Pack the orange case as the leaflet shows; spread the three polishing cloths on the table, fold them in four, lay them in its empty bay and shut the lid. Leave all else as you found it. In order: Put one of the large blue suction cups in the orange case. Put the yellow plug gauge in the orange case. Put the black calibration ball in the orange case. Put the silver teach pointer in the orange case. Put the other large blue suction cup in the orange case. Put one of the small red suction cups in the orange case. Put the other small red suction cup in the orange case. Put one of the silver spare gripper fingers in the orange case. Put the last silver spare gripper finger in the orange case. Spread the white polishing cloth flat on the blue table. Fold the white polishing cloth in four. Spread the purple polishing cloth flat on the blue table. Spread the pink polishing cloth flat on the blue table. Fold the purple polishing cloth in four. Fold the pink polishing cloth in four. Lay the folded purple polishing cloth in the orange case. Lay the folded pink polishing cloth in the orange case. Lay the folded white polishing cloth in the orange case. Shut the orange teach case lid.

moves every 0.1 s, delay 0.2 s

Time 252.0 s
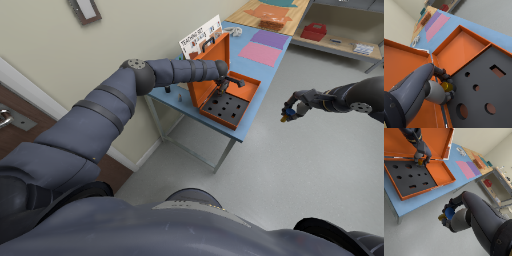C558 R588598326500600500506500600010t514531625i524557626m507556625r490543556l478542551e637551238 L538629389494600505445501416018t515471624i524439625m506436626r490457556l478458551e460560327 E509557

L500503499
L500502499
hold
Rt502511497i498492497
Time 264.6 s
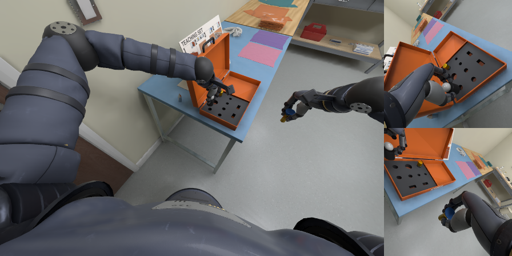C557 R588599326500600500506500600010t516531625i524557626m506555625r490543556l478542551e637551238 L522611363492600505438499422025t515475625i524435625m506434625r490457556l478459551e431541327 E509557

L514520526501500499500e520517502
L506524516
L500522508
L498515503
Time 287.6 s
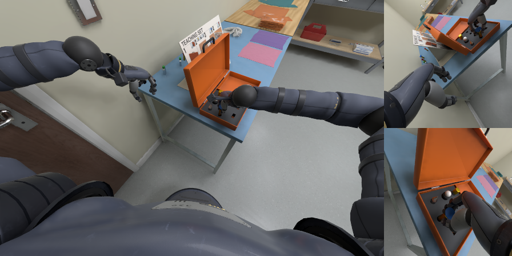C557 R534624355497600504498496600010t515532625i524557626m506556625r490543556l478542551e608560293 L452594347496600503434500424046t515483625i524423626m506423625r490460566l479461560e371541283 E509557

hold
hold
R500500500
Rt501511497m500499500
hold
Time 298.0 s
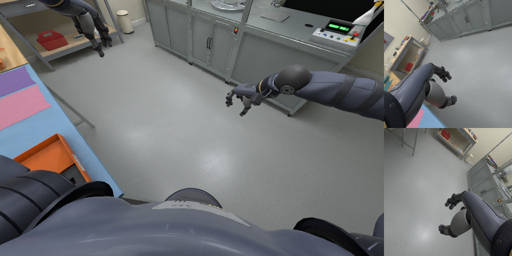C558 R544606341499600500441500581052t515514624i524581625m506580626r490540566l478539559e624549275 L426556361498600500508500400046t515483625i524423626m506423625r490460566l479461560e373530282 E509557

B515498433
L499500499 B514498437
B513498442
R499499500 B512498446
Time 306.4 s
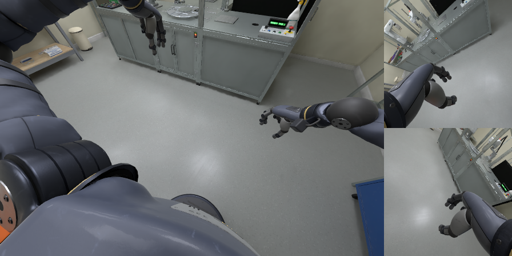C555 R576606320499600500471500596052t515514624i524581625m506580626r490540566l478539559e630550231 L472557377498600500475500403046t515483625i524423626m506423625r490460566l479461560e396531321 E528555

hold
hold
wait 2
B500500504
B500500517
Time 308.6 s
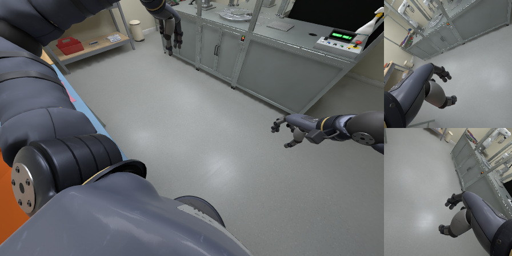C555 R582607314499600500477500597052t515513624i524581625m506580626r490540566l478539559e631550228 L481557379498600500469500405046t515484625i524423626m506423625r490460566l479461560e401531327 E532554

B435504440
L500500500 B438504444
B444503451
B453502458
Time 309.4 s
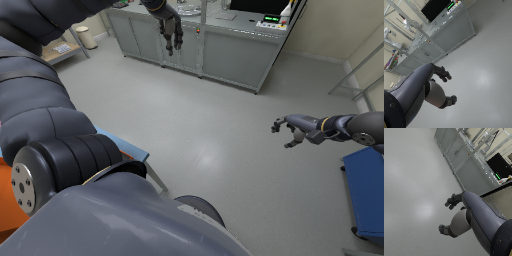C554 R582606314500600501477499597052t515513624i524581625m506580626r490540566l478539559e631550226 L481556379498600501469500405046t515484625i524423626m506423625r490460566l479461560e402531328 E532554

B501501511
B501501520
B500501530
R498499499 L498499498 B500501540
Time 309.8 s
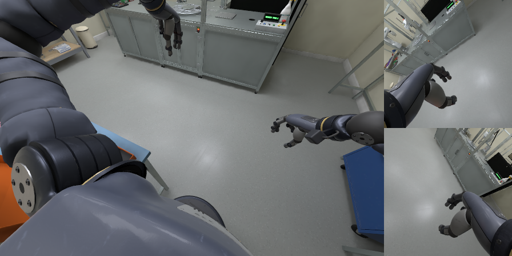C555 R582607314499600500477500597052t515513624i524581625m506580626r490540566l478539559e630550221 L481557379498600500469500405046t515484625i524423626m506423625r490460566l479461560e402531327 E532554

B500501549
B500501557
L499501501 B500501564
B500501570
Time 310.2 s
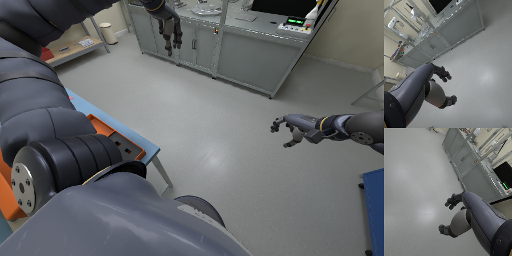C555 R581607315499600500477500597052t515513624i524581625m506580626r490540566l478539559e630550220 L480557379498600501469500405046t515484625i524423626m506423625r490460566l479461560e403532329 E532554

R499499500 B500501575
B499501579
L499500500 B499501581
B500501582
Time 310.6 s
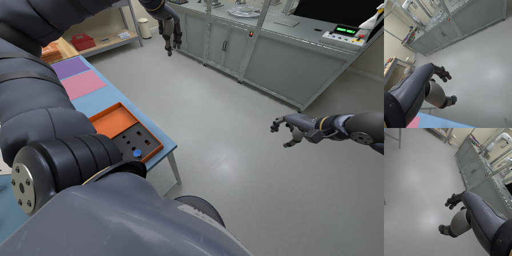C555 R581607315499600500477500597052t515513624i524581625m506580626r490540566l478539559e630550219 L480557379498600500469500405046t515484625i524423626m506423625r490460566l479461560e404532329 E532554

B500501582
L500499500 B499501580
B499501577
L500499499 B499501574
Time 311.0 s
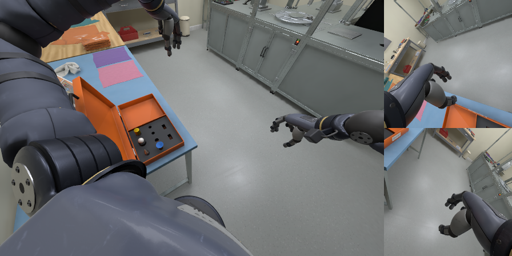C555 R581607315499600500477500597052t515513624i524581625m506580626r490540566l478539559e630550219 L480557379498600500469500405046t515484625i524423626m506423625r490460566l479461560e404532329 E532554

B499501569
B499501562
B500501554
R501500499 L501500499 B500501546
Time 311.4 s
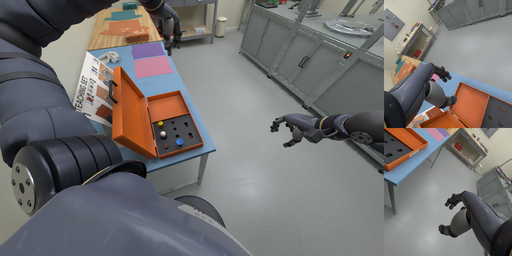C555 R581607315499600500477500597052t515513624i524581625m506580626r490540566l478539559e630550220 L480557379498600500469500405046t515484625i524423626m506423625r490460566l479461560e403532329 E532554

L502500500 B499501537
B499501528
L501499499 B499501518
R501500499 B499501508
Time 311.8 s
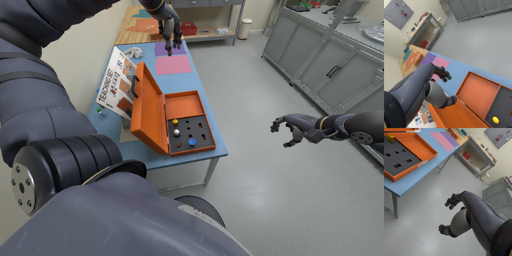C555 R582607315500600500477500597052t515513624i524581625m506580626r490540566l478539559e630550222 L480557379498600500469500405046t515484625i524423626m506423625r490460566l479461560e402532327 E532554

L502500500
R501500499
hold
hold
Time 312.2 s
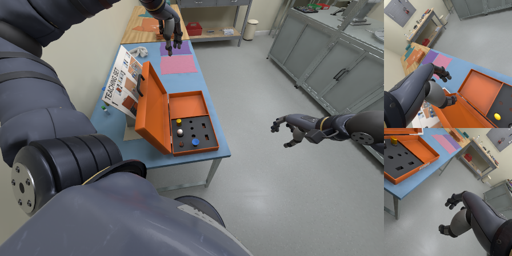C555 R582607315499600500477500597052t515513624i524581625m506580626r490540566l478539559e630550223 L481557379498600500469500405046t515484625i524423626m506423625r490460566l479461560e401532327 E532554

hold
L494500502500499500500i500499500 B500500500
L487500504
L477500506500497500500
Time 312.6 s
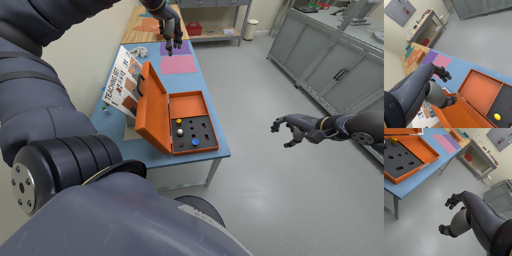C555 R582607315499600500477500597052t515513624i524581625m506580626r490540566l478539559e630550223 L481557379498600500469500405046t515484625i524423626m506423625r490460566l479461560e401531327 E532554

L469500509500496501500
L461499512500495501500
L456499514500495501500
L453500514500495501500
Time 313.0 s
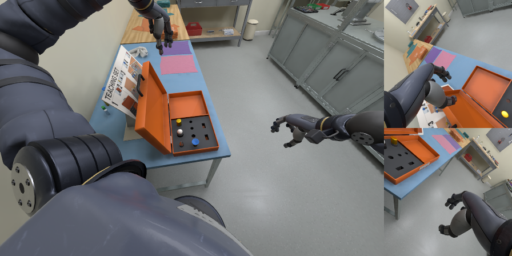C555 R582607315499600500477500597052t515513624i524581625m506580626r490540566l478539559e630550223 L470557382498600500473500404046t515484625i524422626m506423625r490460566l479461560e397535324 E532554

L452500514500494501500t500501500m500499500
L452500514500494501500
L453500515501494501500
L453500515500494502500
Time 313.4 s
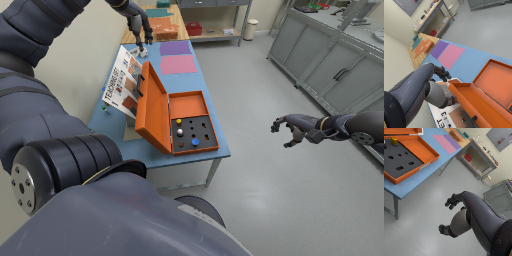C555 R582607315499600500477500597052t515513624i524581625m506580626r490540566l478539559e630550223 L450557388497600500481499402047t515484625i524422626m506422625r490460566l479461560e391543319 E532554

L453500514500494502500
L453500514500495501500
L453500514501494501500
L453500515501494501500
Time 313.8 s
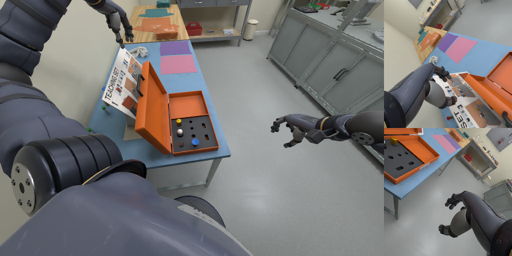C555 R582607315499600500477500597052t515513624i524581625m506580626r490540566l478539559e630550223 L429557394495600500490499401047t515484625i524422626m506422625r490460566l479461560e387548316 E532554

L453500515500494502500
L453500514500494502500
L453500514501494501500
L453500514501495501500
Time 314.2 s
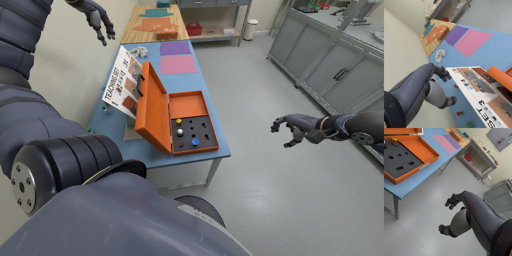C555 R582607315499600500477500597052t515513624i524581625m506580626r490540566l478539559e630550223 L409557400494600499498499400047t515484625i524422626m506422625r490460566l479461560e385550314 E532554

L453500514500495501500t500501500i500499500
L453499515500494502500
L453499515501494502500e506488505
L454501515501494502500e507484506
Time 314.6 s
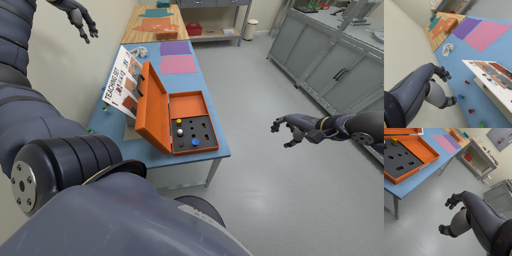C555 R582607315499600500477500597052t515513624i524581625m506580626r490540566l478539559e630550223 L389557406493600499506499400048t515485625i524422626m506422625r490460566l479461560e386549314 E532554

L455503514501494501500
L461516512501495501500
L471530510501497501500
L484541506500498501500
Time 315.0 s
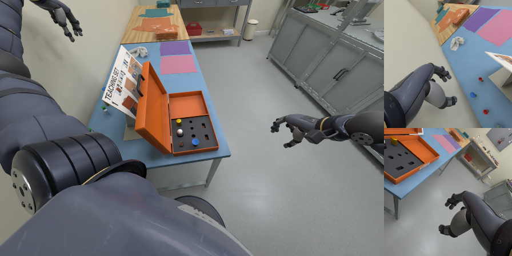C555 R582607315499600500477500597052t515513624i524581625m506580626r490540566l478539559e630550223 L369558412492600498515500401048t515485625i524422626m506422625r490460566l479461560e389543318 E532554

L494547502
L499549500
L500549500
L501549500
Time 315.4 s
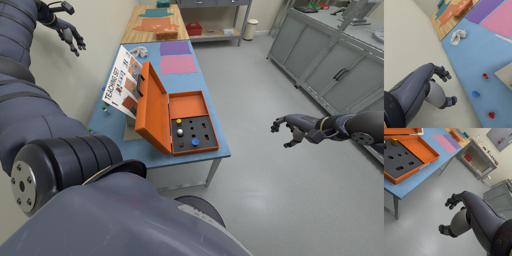C555 R582607315499600500477500597052t515513624i524581625m506580626r490540566l478539559e630550223 L363576414491600498517499401048t515485625i524422626m506422625r490460566l479461560e388547317 E532554

L501550500
L501549500
L500548500
L500543500
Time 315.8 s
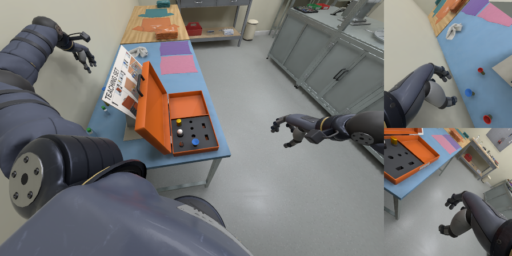C555 R582607315499600500477500597052t515513624i524581625m506580626r490540566l478539559e630550223 L363598414491600498517499401049t515485625i524422626m506422625r490460566l479461560e385553313 E532554

L501536500
L501527500
L500519500
L500510500
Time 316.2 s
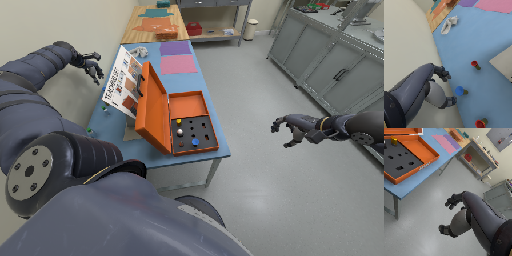C555 R582607315499600500477500597052t515513624i524581625m506580626r490540566l478539559e630550223 L364615414491600498517499401049t515485625i524422626m506422625r490460566l479461560e385555314 E532554

L500503499
hold
hold
hold
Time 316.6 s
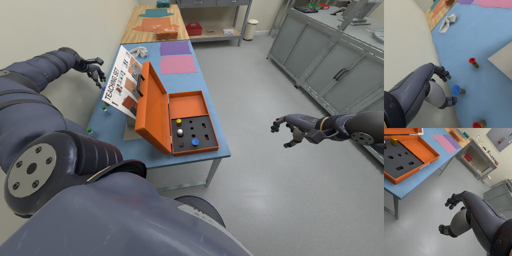C555 R582607315499600500477500597052t515513624i524581625m506580626r490540566l478539559e630550223 L363619414491600498517500401049t515485625i524422626m506422625r490460566l479461560e386555315 E532554

hold
L500512499
L500524497500499501500
L500528497
L500525499
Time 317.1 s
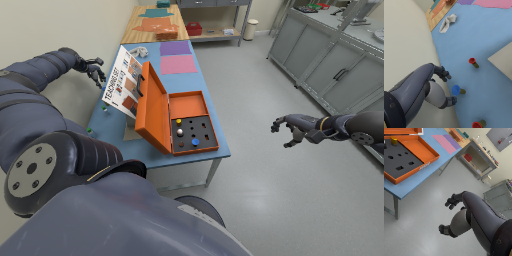C555 R582607315499600500477500597052t515513624i524581625m506580626r490540566l478539559e630550223 L363621414491600498517500401049t515485625i524422626m506422625r490460566l479461560e386555315 E532554

L500519500
L500512500
L500505500
hold
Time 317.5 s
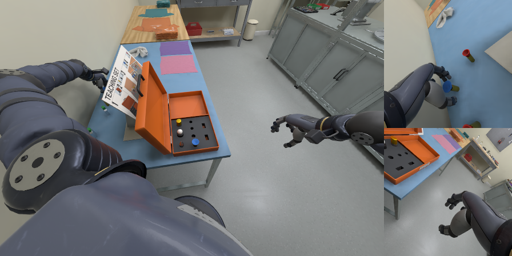C555 R582607315499600500477500597052t515513624i524581625m506580626r490540566l478539559e630550223 L363631414490600498518500402049t515485625i524422626m506422625r490460566l479461560e388556318 E532554

hold
Lt500495500i500506500m500505500
Lt500494500
Li500507500m500505500
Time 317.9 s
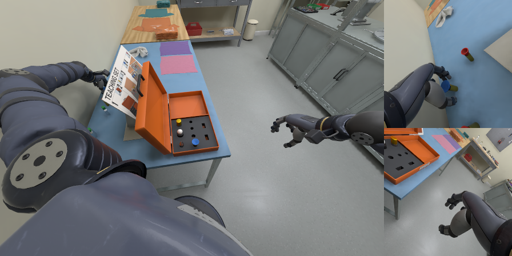C555 R582607315499600500477500597052t515513624i524581625m506580626r490540566l478539559e630550223 L363633414490600498518500402048t515485625i524422626m506422625r490460566l479461560e389556318 E532554

Lt500495500i500507500m500505500
Lt500495500i500508500m500505500
Lt500495500i500508500m500505500
Lt500495500i500508500m500505500
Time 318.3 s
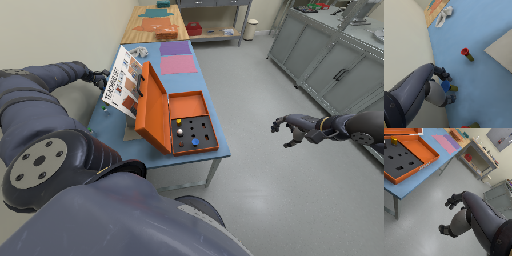C555 R582607315499600500477500597052t515513624i524581625m506580626r490540566l478539559e630550223 L363633414490600498518500402034t515478625i524431626m506429626r490460566l479461560e389556318 E532554

Lt500495500i500508500m500505500
Lt500494500i500508499m500505500
Lt500494500i500508499m500506500
Lt500494500i500507500m500506500
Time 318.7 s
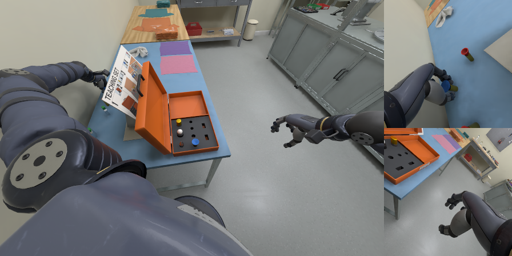C555 R582607315499600500477500597052t515513624i524581625m506580626r490540566l478539559e630550223 L363633414490600498518500402019t515472625i524441626m506435626r490460566l479461560e389556318 E532554

Lt500494500m500506500
Lt500497499i499501499m500502499
Lt500493498i498502498m500503498r500500498l500500499
Lt501489496i498504498m500505497r500500497l501500497
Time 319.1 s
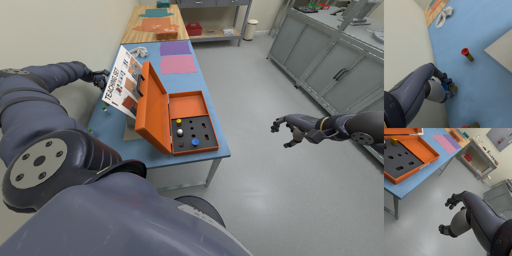C555 R582607315499600500477500597052t515513624i524581625m506580626r490540566l478539559e630550223 L363632414490600498518500402010t515468625i525447626m506439627r490460566l479461560e389556318 E532554

Lt501491497i500499499
Lt500491498m500507498r500500497l501499497
Lt499495499i501498500r500500497l500500498
Lt499496499m499506498r500500497l500500498
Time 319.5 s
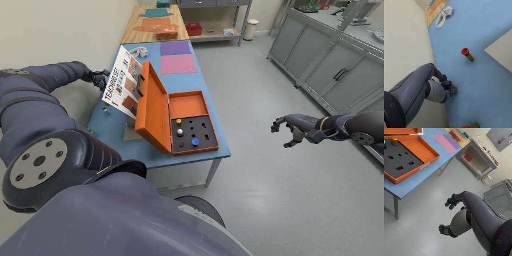C555 R582607315499600500477500597052t515513624i524581625m506580626r490540566l478539559e630550223 L363633414490600498518500402003t516465624i522453624m507440626r490460563l479461557e389556318 E532554

Li501498500m499505498r500499498l500499498
hold
hold
hold
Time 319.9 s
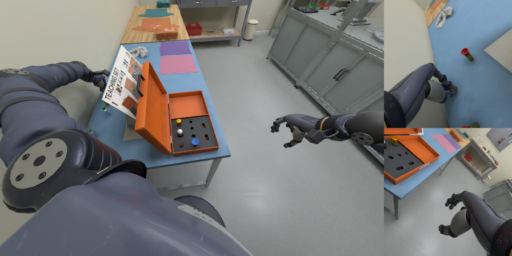C555 R582607315499600500477500597052t515513624i524581625m506580626r490540566l478539559e630550223 L363633414490600498518500402003t516466624i522455624m506440626r490459560l479459554e389556318 E532554

hold
L500501500
hold
hold
Ll500501501
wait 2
Lt499494498
Lt499495499
L501501500
L502501500499500502500
L502502501498500505500t499493498
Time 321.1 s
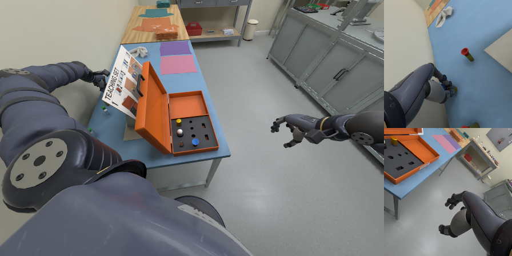C555 R582607315499600500477500597052t515513624i524581625m506580626r490540566l478539559e630550223 L363633414490600498518500402003t515466624i522455624m506441626r490459560l479460555e389556318 E532554

L503502501498500507500i501498500m500505498r499499499l500499499
L504502501497500507500i501497500e503501502
L503502501497500506500e503502503
L503502501497500506500t499492498i500498500r500499499l501500499
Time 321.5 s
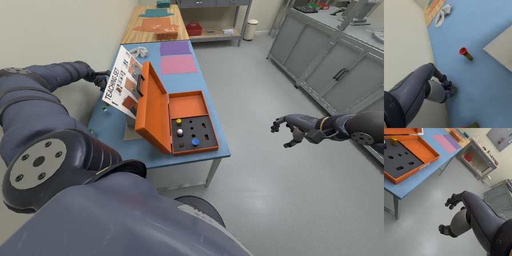C555 R582607315499600500477500597052t515513624i524581625m506580626r490540566l478539559e630550223 L364633414484599496518499402003t515466624i522455624m506441626r490459560l478460554e389556319 E532554

L501502501498500504500t500491498m500506498r500499498l501500498
L500501501500500502500t500492498i500499500m500505498l500500499
Lt500497499m500502499r500501500
Lt500501500m500499500r500501501l500500501
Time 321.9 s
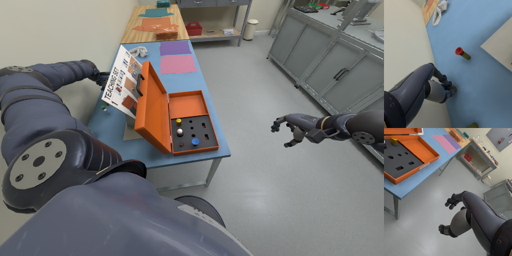C555 R582606315499600500477500597052t515513624i524581625m506580626r490540566l478539559e630550223 L365633414476597492518497402003t515466625i522455624m506441626r490458558l479459553e390556321 E532554

Lt500502500i501497501m500498500
Lt500503500i501495502m500497500r500500501l500500501
Lt501500500i501494502l500500501
Lt500498500i500491501m500501500r500501504l500500502
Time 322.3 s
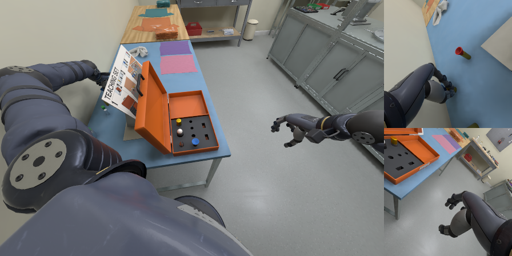C555 R582606315499600500477500597052t515513624i524581625m506580626r490540566l478539559e630550223 L365633414476597493518497402005t515467625i522456623m506440626r490459558l478459553e390556320 E532554

Li501487502m500503500r500501504
Li501487502
Li501494500l500500501
Lt500500499i500498499m500500499
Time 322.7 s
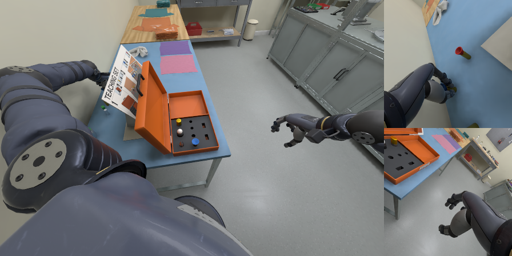C555 R582606315499600500477500597052t515513624i524581625m506580626r490540566l478539559e630550223 L365633414476597493518497402009t515467625i522448625m506439626r490460562l478459555e390556320 E532554

Lt500503499i500496499m500497499r500500502l500500502
Lm500496499
Lr500500502
Lt500503500i501496500m500497500r500500502l501500501
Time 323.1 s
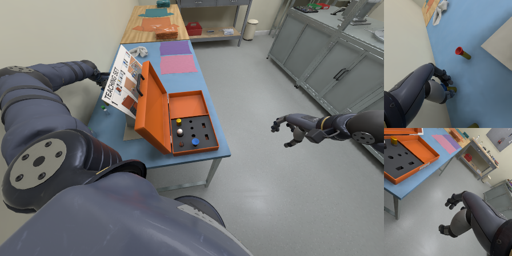C555 R582606315499600500477500597052t515513624i524581625m506580626r490540566l478539559e630550223 L365633414476597493518497402014t515468624i523440625m506439625r490460563l478459556e390556320 E532554

Lt500505500i501494500m500495500
hold
Li500497500l500501501
Lt500503500i500497500m500497500
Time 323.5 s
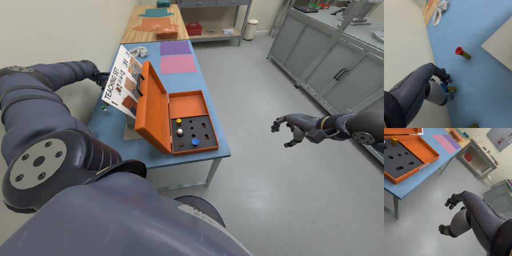C555 R582606315499600500477500597052t515513624i524581625m506580626r490540566l478539559e630550223 L365633414476597493518497402023t515472624i524434625m506434625r490460566l478459558e390556320 E532554

Lt500507500i500494500m500494500
hold
Ll501501501
hold
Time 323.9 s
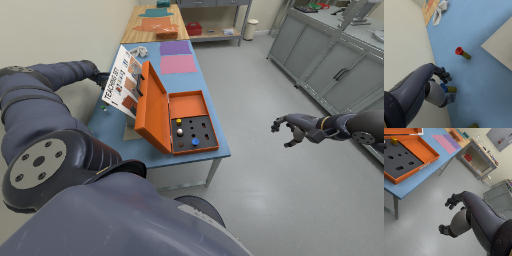C555 R582606315499600500477500597052t515513624i524581625m506580626r490540566l478539559e630550223 L365633414476597493518497402036t515479624i524427625m506427625r490460566l478460559e390556320 E532554

hold
Lt500503500i500497500m500497500
Lt500504500i500496500m500496500
hold
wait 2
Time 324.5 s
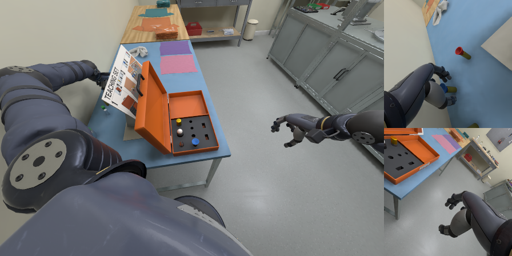C555 R582606315499600500477500597052t515513624i524581625m506580626r490540566l478539559e630550223 L365633414476597493518497402045t515483624i524423625m506423625r490460566l479461560e390556320 E532554

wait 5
L498499499501500496500
L496498498502500492500
L494498497503500491500
L495498497503500491500
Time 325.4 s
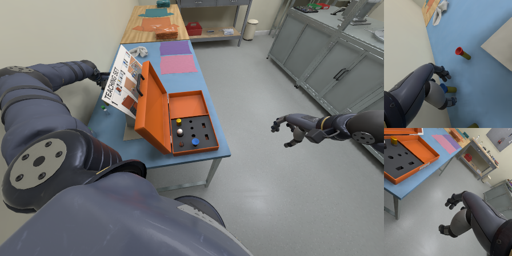C555 R582606315499600500477500597052t515513624i524581625m506580626r490540566l478539559e630550223 L365633414478597493518497402049t515485624i524422625m506421625r490460566l479461560e390556320 E532554

L495498497503500490500
L496498498503501491500
L497498499502500494500
hold
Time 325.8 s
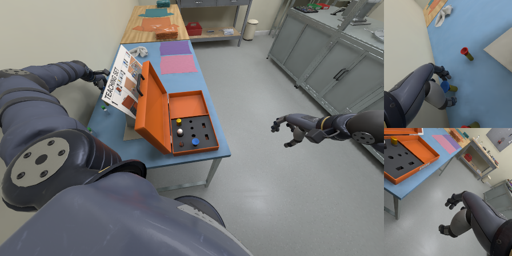C555 R582606315499600500477500597052t515513624i524581625m506580626r490540566l478539559e630550223 L363632413492600497517499402049t515485624i524422625m506421625r490460566l479461560e389556318 E532554

L500500499500500500500
hold
hold
hold
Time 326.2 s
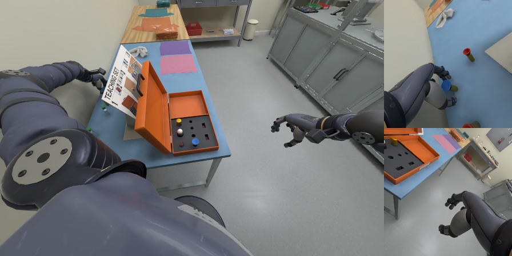C555 R582606315499600500477500597052t515513624i524581625m506580626r490540566l478539559e630550223 L363632413497600499517500401049t515485624i524422625m506421625r490460566l479461560e388557318 E532554

Lt500491500i500509500m500508500
Lt500487500i500512500m500511500
Lt500488500i500512500m500511500
Lt500490500i500512500m500511500
Lt500492500i500505500m500504500
